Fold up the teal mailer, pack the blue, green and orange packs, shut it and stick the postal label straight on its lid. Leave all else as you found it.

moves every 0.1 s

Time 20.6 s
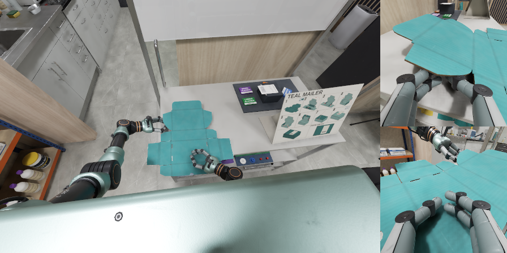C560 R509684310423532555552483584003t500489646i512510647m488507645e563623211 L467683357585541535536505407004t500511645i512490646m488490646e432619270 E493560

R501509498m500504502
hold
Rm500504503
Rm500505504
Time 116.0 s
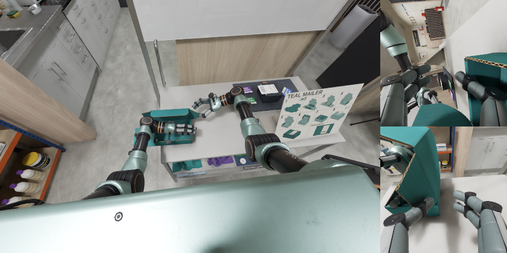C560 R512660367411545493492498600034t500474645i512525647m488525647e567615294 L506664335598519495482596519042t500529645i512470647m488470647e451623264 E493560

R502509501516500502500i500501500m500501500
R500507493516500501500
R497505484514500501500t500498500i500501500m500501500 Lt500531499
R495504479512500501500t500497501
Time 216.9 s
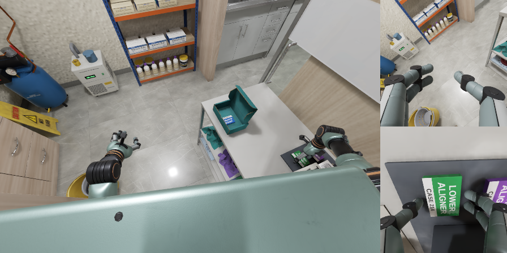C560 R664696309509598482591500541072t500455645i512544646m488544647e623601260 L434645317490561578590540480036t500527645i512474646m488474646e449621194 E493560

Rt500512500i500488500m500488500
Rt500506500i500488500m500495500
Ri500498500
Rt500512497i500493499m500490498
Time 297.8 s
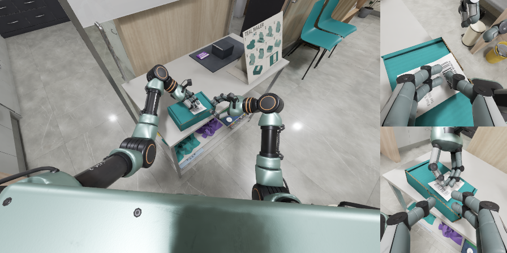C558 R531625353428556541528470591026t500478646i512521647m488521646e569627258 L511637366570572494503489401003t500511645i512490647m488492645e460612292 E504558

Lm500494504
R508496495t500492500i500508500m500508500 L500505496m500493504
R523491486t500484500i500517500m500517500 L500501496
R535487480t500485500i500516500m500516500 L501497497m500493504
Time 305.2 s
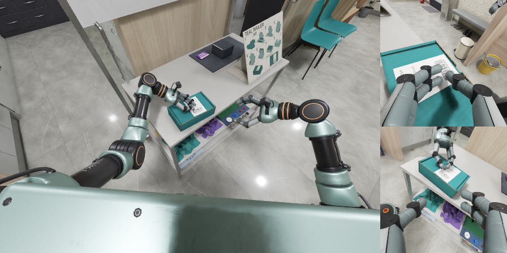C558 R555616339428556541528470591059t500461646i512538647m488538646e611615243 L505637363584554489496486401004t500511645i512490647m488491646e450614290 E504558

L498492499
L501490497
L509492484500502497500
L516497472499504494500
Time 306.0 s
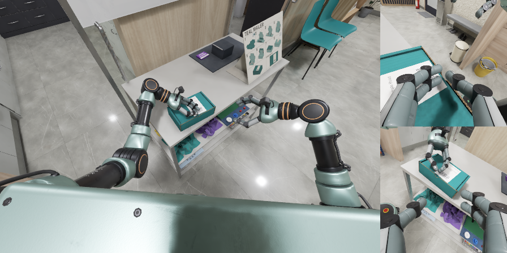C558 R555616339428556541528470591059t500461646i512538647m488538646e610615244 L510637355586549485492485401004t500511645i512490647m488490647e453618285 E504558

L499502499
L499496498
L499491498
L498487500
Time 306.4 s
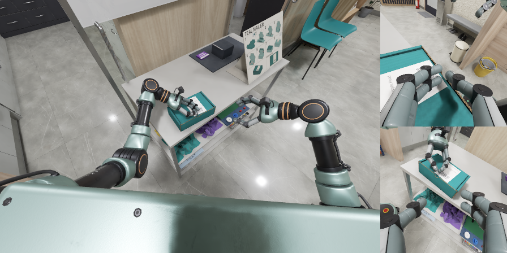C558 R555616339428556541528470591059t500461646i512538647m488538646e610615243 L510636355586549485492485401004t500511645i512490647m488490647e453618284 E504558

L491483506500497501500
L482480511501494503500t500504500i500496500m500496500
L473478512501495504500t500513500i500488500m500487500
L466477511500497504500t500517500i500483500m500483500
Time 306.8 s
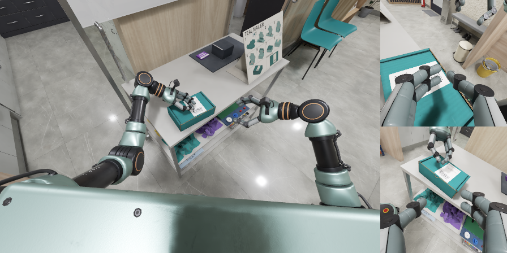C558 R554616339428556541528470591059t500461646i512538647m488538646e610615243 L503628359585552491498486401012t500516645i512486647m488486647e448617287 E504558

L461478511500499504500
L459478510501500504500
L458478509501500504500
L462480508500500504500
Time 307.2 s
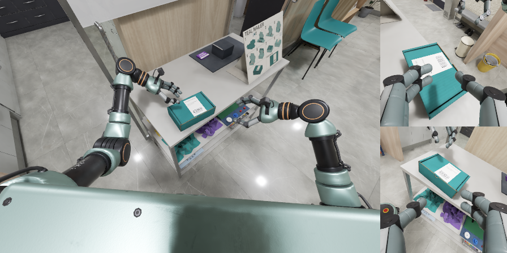C558 R555616339428556541528470591059t500461646i512538647m488538646e611615243 L488620363582556492500486401038t500528645i512473647m488473647e436612293 E504558

L476487505
hold
hold
hold
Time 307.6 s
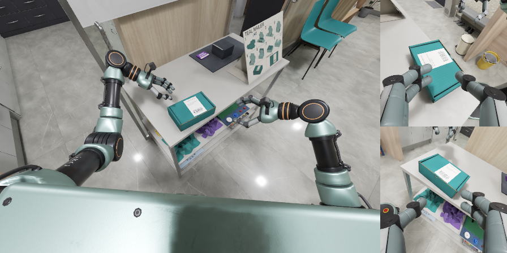C558 R555616339428556541528470591059t500461646i512538647m488538646e611615243 L480616365581559492500486401039t500529645i512472647m488472647e433609295 E504558

hold
hold
hold
hold
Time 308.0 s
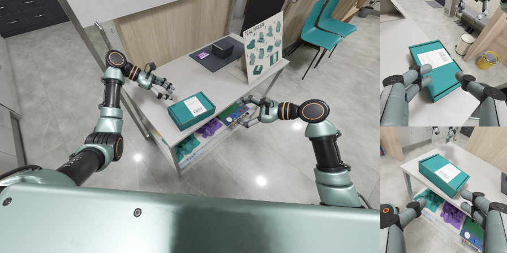C558 R555616339428556541528470591059t500461646i512538647m488538646e611615243 L480616365581559492500486401039t500529645i512472647m488472647e433609295 E504558

hold
hold
hold
hold
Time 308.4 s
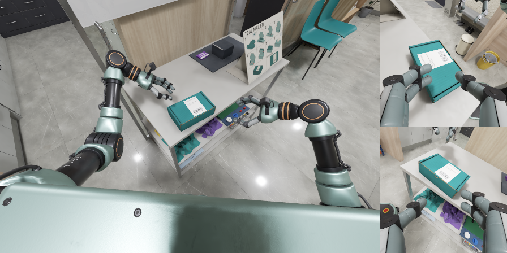C558 R555616339428556541528470591059t500461646i512538647m488538646e611615243 L480616365581559492500486401039t500529645i512472647m488472647e433609295 E504558

done
